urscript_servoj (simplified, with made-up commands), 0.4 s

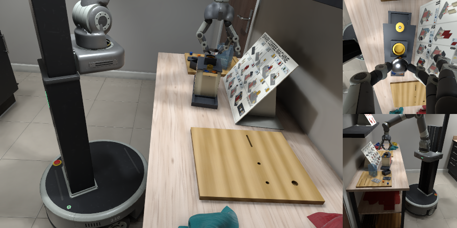R joints -20 24 -64 108 4 73 -37, 474 -266 1029, 2 -2 -100, 80 -60 3, 39, tips 0 -32 175, 30 95 176, 0 29 177, -30 95 176. Torso joints 716. Base. Camera -188 -994 1329, 46 69 -55, 86 -51 8
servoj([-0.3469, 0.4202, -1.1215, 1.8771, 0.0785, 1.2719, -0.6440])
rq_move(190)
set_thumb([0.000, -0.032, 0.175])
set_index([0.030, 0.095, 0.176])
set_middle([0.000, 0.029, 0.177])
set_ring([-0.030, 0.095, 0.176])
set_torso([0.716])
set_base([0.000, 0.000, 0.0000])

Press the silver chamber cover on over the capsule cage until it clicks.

servoj([-0.4105, 0.4545, -1.1098, 1.8942, 0.1255, 1.2394, -0.5835])
rq_move(215)
set_thumb([0.000, 0.001, 0.161])
set_middle([0.000, -0.017, 0.154])
set_ring([-0.030, 0.096, 0.175])
set_base([0.000, 0.000, -0.0004])
